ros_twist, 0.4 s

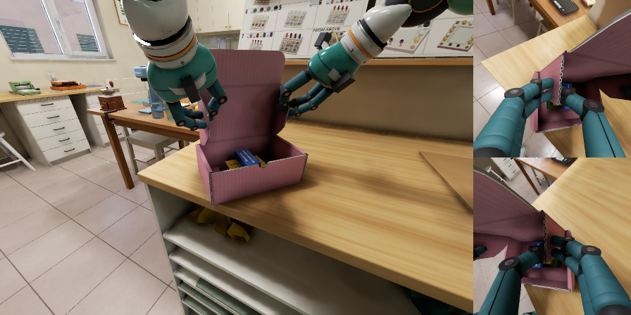R 567 -223 981, 60 37 -71, 20 -93 -31, 0, tips 0 -11 145, 12 5 145, -12 5 146. L 540 -35 977, 67 -21 -71, 5 -94 32, 0, tips 0 10 146, 12 -5 146, -12 -6 146. Base. Head -13 28. Camera 196 -21 1068, 86 -20 -47, -23 -97 0

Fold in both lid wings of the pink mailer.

right_twist: {linear: {x: -0.042, y: 0.004, z: -0.040}, angular: {x: 0.20, y: -0.14, z: -0.10}}
right_gripper: {position: 0.000}
right_thumb: {thumb_x: 0.000, thumb_y: 0.000, thumb_z: 0.000}
right_index: {index_x: 0.000, index_y: 0.000, index_z: 0.000}
right_middle: {middle_x: 0.000, middle_y: 0.004, middle_z: 0.000}
left_twist: {linear: {x: -0.039, y: -0.012, z: -0.041}, angular: {x: -0.15, y: -0.18, z: 0.11}}
left_gripper: {position: 0.000}
left_thumb: {thumb_x: 0.000, thumb_y: 0.000, thumb_z: 0.000}
left_index: {index_x: 0.000, index_y: 0.000, index_z: 0.000}
left_middle: {middle_x: 0.000, middle_y: -0.003, middle_z: 0.003}
cmd_vel: {linear: {x: 0.000, y: 0.000}, angular: {z: 0.000}}
head: {pan: 0.00, tilt: 0.00}
